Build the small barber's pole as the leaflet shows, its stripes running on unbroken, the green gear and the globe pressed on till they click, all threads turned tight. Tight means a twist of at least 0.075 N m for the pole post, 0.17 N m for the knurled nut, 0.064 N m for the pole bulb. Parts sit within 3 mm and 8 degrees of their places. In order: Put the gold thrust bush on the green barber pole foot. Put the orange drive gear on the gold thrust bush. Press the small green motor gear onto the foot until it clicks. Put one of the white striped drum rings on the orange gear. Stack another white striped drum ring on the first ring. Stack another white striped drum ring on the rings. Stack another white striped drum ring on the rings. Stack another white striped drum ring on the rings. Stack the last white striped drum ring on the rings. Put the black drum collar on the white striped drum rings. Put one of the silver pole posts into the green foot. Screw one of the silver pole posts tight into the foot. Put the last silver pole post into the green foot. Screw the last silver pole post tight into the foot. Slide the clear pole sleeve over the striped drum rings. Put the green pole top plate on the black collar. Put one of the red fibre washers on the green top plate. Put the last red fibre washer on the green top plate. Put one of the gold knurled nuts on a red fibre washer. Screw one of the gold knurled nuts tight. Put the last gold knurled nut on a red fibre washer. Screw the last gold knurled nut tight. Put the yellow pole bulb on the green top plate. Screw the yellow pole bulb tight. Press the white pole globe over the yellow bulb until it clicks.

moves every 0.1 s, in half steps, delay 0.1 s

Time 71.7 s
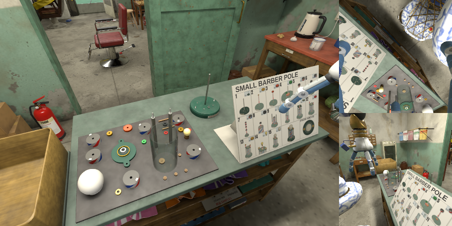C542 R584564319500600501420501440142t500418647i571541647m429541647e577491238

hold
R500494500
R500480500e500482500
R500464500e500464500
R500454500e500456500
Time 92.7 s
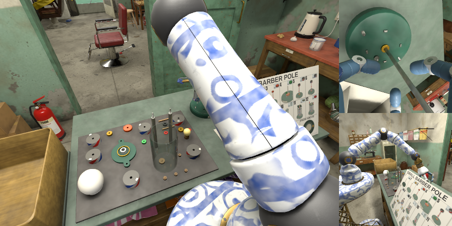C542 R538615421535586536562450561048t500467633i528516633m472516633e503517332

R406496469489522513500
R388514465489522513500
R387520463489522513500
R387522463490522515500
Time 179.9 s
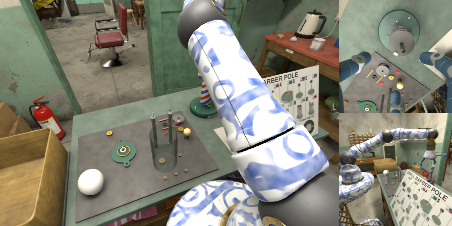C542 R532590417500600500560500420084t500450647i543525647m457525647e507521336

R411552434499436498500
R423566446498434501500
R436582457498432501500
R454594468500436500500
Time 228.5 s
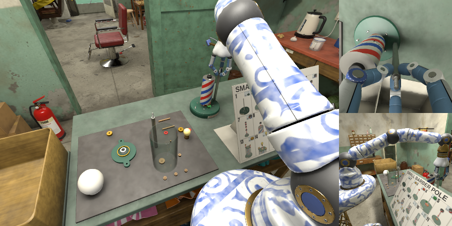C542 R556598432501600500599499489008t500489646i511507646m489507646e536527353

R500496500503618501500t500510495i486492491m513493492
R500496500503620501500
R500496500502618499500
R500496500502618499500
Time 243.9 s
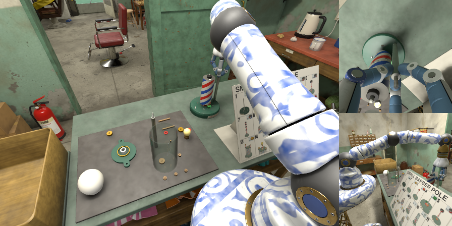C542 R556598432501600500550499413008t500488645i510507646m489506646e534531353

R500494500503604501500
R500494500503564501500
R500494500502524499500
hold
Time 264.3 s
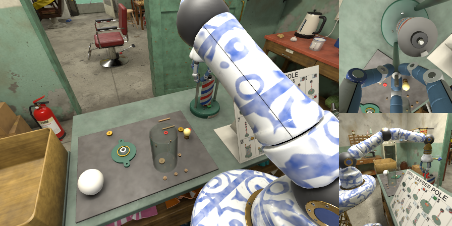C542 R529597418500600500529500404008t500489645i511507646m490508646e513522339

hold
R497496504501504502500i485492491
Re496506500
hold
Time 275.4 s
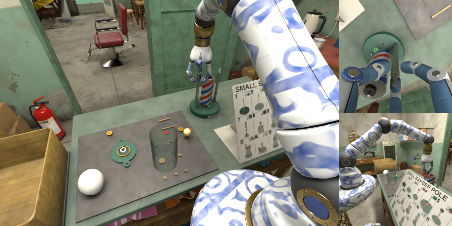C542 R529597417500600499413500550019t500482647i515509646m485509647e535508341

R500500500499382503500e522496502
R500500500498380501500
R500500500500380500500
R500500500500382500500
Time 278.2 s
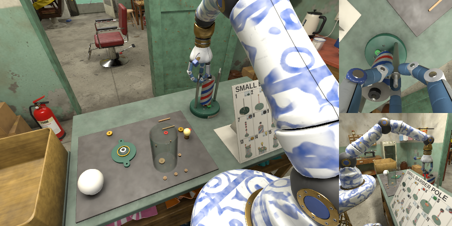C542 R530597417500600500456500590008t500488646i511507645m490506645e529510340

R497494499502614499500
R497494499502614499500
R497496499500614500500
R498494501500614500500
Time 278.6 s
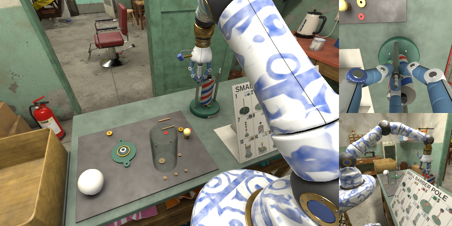C542 R529597417500600499539501592008t500488646i511507645m490506646e525512339

R498494501502614499500i488492492m512491492e473516496
R498494501502614499500
R498494501502616499500
R498494501502614499500
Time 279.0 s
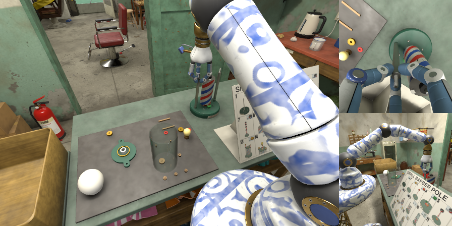C542 R529597417500600499595500531008t500488646i511507645m490506646e519516339

R498494501500616500500
R498494501500614500500
R501494502502616499500e477520499
R500494500502614499500
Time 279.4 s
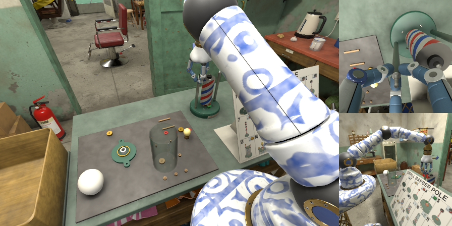C542 R529598417499600499585500447008t500489646i511507646m490506646e515519339

R500494500500614500500
R501492502500614500500
R500492500501606497500
R500494500502566499500
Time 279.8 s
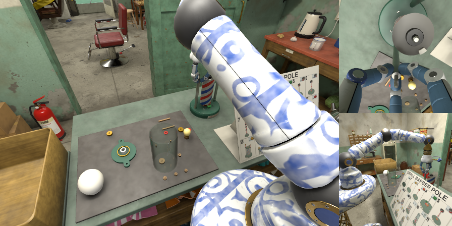C542 R529598417500600499517500401008t500489646i511507646m490506646e512523339

R500494500500526500500
hold
hold
R499498498500500500500
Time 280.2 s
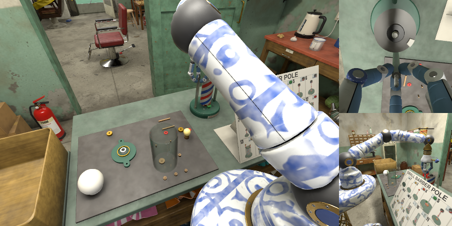C542 R529598417500600500496500400008t500489646i512507646m490506645e512524339

hold
R500498500t500510494i486492492m511491493
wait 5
Rt500510495i487493493m510492494
R500496500500496500500t500505498i494496497m505496497
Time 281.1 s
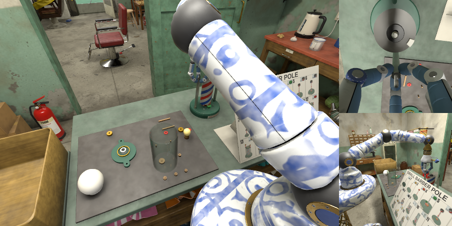C542 R529598417500600499496499400008t500488646i511507646m490506645e512524339

R500492500500492500500t500499500i500499500m501500500
R500492500500490500500i501500500m499500500
R500494500500480500500t500498500i501501500m499501500
R502498499500442500500i501501499m498501499
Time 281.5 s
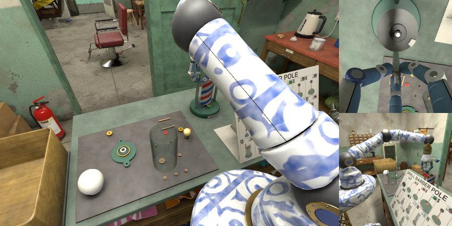C542 R529597417500600499506499400012t500487646i513508646m488507646e512523339

R501500497500404500500t500498499i501501499
R499500498500386500500
R500500500498382501500t500498500m499501500e516484500
R500500500498382501500t500498501i501500501m498501501
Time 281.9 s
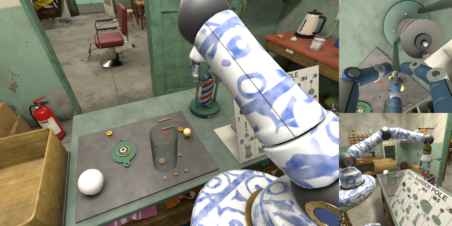C542 R529597417500600499575499434015t500485645i514509646m487508645e516519339

R500500500498382501500
R499500498501380502500
R499500498501382502500t500499500
R500500500500382500500m499500500e518488500
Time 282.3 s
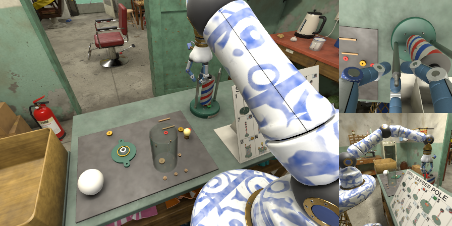C542 R529597417500600500599500516018t500483646i515509646m486508646e520514339

R500500500498382501500i501500500
R500500500498382501500
R502498499500382500500
R502498499500382500500
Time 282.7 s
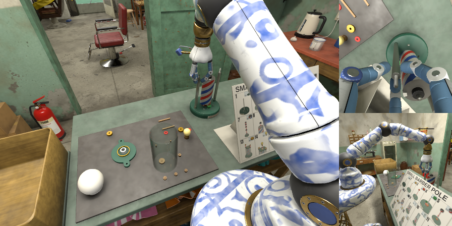C542 R529597417500600500551500586019t500483646i516509646m485508646e525512339

R500500500498382501500
R500500500498380501500e521492505
R500500500498380501500
R500500500498382501500
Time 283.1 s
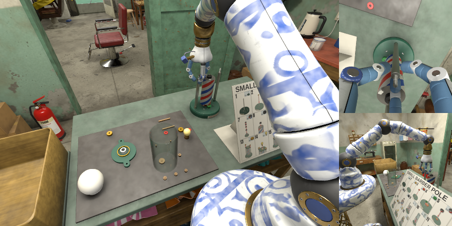C542 R529597417500600499464501593019t500482646i516509647m485508646e530509340

R502500499499384503500
R502500499499384503500
R500500500500382500500
R498500501500380500500e520496503
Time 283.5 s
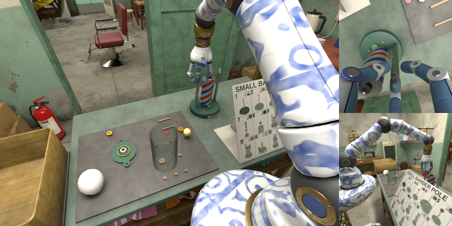C542 R529597417500600500406500533019t500482646i516509647m485508646e536508341

R500500500498380501500
R500500500499382503500
R500500500501382502500
R500500500500382500500
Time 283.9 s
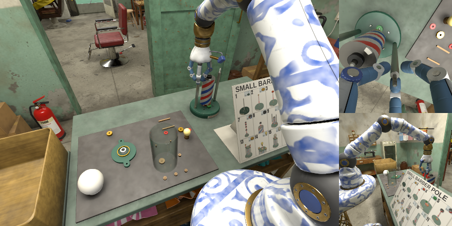C542 R529597417500600500415500447019t500482646i516509647m485508646e542507342

R500500500500382500500
R500500500499380503500e521500505
R500500500499390503500
R500500500500432500500
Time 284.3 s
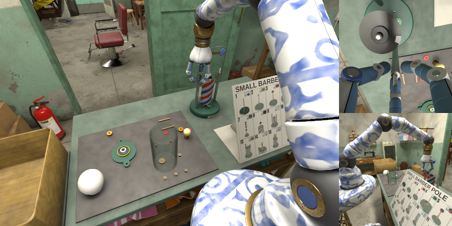C542 R529597418500600500485500401019t500482646i516509647m485508646e546507343

R500500500500476500500
hold
hold
R500500500500508500500t500502500i498499500m501499500
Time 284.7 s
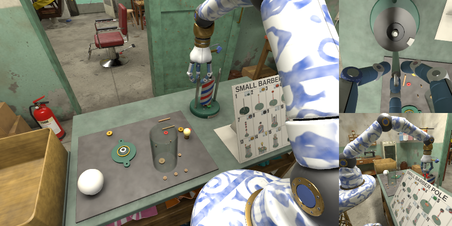C542 R529597418500600500496500400019t500482646i516509647m485508646e547507343

R500498500500516500500t500504500i496498500m503498500
R499498498500532500500i496498500
R499500498500550500500t500504500i496498500m504498500
R500500500500578500500t500499501i499500500m504498501
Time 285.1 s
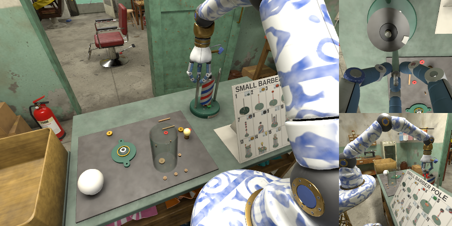C542 R529597417500600500473500404013t500486647i513507647m488507646e546507343

R500500500501602497500t500504498i494497497m504498498
R500500500501614497500t500509495i489494493m509495494
R502498499500614500500t500512493i485492491m512493491
R502498499500614500500i487492492
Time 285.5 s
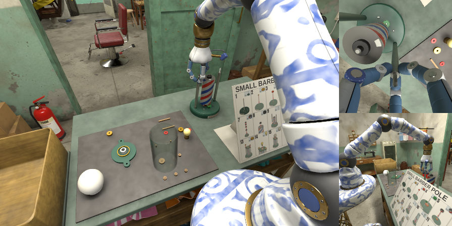C542 R529597418500600500412500453009t500487646i511507646m490506645e541507342

R501496497499614498500m510493493
R499496498501614497500t500510495
R501496497502614499500i489492493e469504494
R501496497500616500500
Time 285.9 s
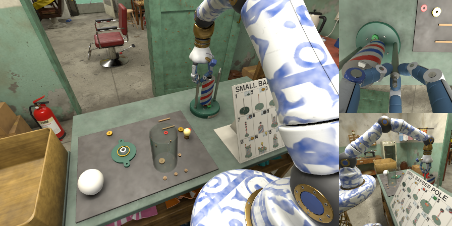C542 R529597418500600500407500536008t500487646i510507646m490506645e535508341

R499496498500614500500
R499496498500612500500
R500496496501614497500
R498496496499614498500
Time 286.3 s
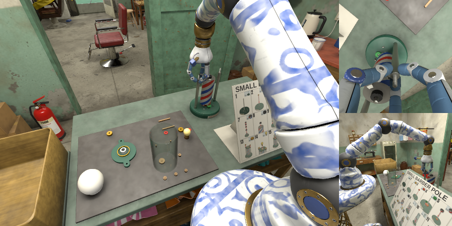C542 R530598418500600500466500594008t500487646i510507646m490506645e530510340

R498494496500614500500
R499494498502614499500
R498494496502616499500e470510495
R496494497500614500500
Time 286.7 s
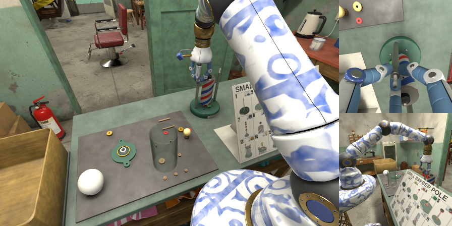C542 R530598417500600500549500587009t500487645i510507646m490506645e525512339

R497494499500614500500i490490493m511492493
R497494499502614499500
R497494499502614499500
R497494499500614500500
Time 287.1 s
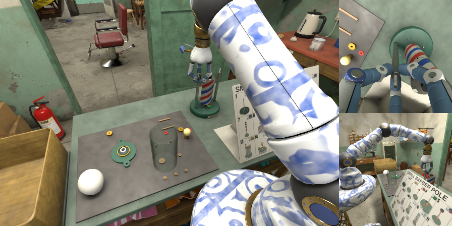C542 R529598417500600500598500520009t500488645i510507646m490506645e520515339

R497494499500614500500e475520500
R498494501502616499500
R498494501502614499500
R498494501500616500500t499510495i489490492m510491493
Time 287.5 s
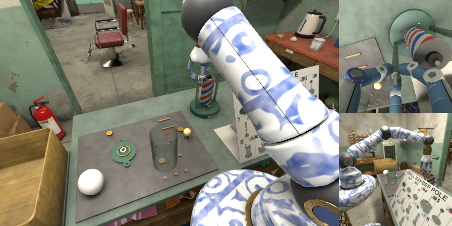C542 R529598417500600500579500439009t500487645i511507646m490506645e516519339

R498494501500614500500
R498494501502616499500
R500494500502608499500e484518500
R500494500500566500500
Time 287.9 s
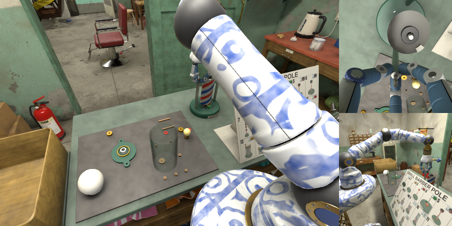C542 R529598417500600500508500400009t500487646i511507646m490506645e512523339

R501494502500524500500
R501494502t499511494m509492494
hold
R500500500500500500500
hold
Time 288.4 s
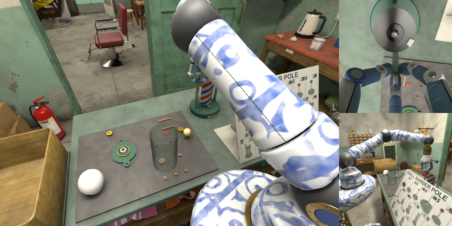C542 R529598417500600500497500400008t500487646i511507646m490506645e512523339

R500498500
hold
R500500500
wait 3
R500498500t499511494i489491493m508492494
R500496500500498500500t500505498i495496497m504496498
R501494502500492500500t500499500i500500501m500501500
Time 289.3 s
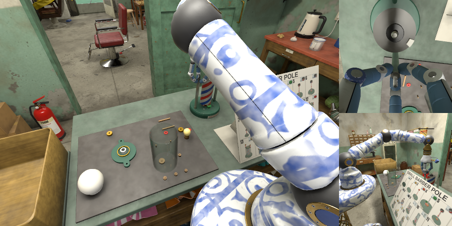C542 R529598417500600500497499400008t500487646i511506646m490506645e512523339

R501492502500488500500i501500500m499501500
R500494500500480500500t500498500i501500500m499501500
R500498500500444500500t500498500i501501499m499500499
R500500500500404500500
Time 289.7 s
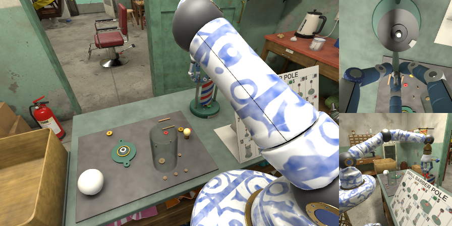C542 R529597417500600499512500401013t500485646i513508647m488507646e513522339

R500500500500388500500i501500499
R500500500500382500500e516484500
R499500498498382501500
R499500498498382501500
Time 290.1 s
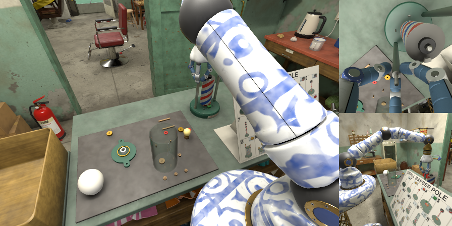C542 R529597417500600500582500442014t500484646i514508646m487507645e517518339

R500500500500382500500
R500500500501382502500e518484500
R499500498498380501500
R500500500498382501500
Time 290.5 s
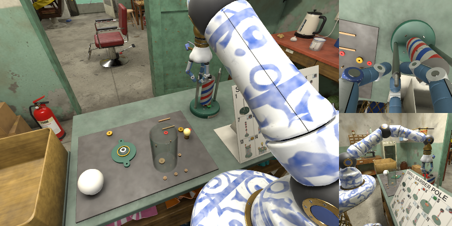C542 R529597417500600500596500527015t500484646i514508646m487507645e521514339

R500500500498384501500
R502498499500382500500
R500498500501380502500
R500500500499384503500
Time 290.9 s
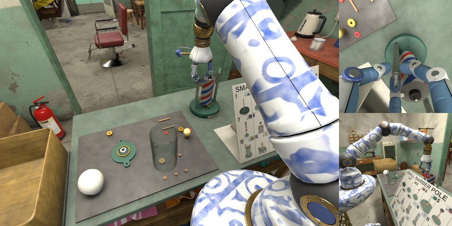C542 R529597417500600500540500592015t500484646i514508646m487507645e527511339

R500500500498384501500e518492504
R500500500500384500500m501501500
R500500500500380500500m501500500
R502500499498380501500
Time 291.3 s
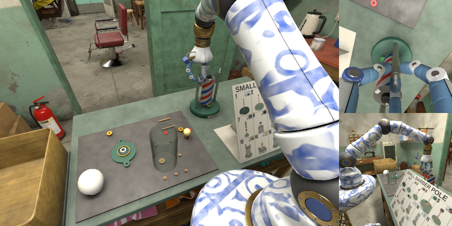C542 R529597417500600500455500589015t500484646i514508646m487508645e532509340

R500500500498382501500
R498500501500382500500
R500500500501382502500
R500500500498382501500
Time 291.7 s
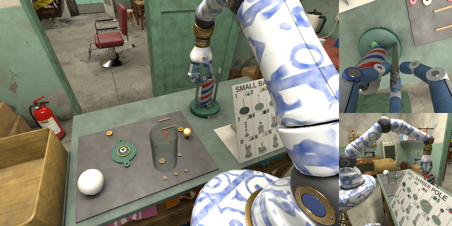C542 R529597417500600500402500522015t500484646i514508646m487507645e538507341

R500500500498382501500e520500503
R500500500498382501500m499501500
R499500498501384502500
R500500500501384502500
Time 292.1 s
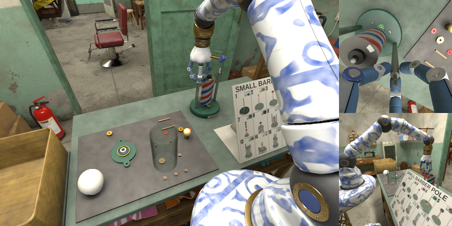C542 R529597418500600499421500439015t500484646i514508646m487508645e543507342

R500500500498382501500
R498500501498390501500
R500500500501430502500t500499501i501501501m499500501
R499500498501474502500
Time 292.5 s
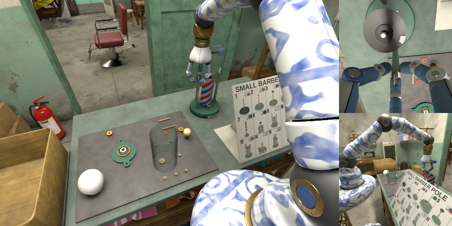C542 R529597418500600499490499400016t500484646i514508646m486508645e548507343

R499500498500496500500t500499500
Rt500499500m499500500
R500498500500502500500t500503500i498499500m502499500
R500498500500506500500t500505500i496498500m504498500
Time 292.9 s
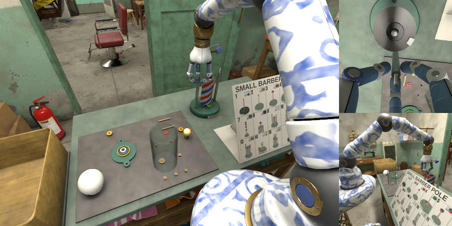C542 R529597417500600500495500400018t500483647i515509647m485508646e548507343

R500500500500514500500i496497500
R500500500500532500500t500504500i496497500m504498500
R500500500500552500500t500503498i495497497m503498498
R502500499500578500500t500507496i490495494m507496495
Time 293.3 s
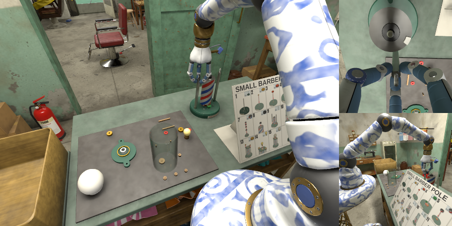C542 R529597418500600500478500403011t500486647i513507648m489506646e546507343

R502500499499602498500t500509495i488494493m509495494e472500494
R499498498501614497500t500510495i488494493m509495494
R499498498501614497500t500511495i487494493m510494494
R501498497500616500500t500511494i486494492m511494493
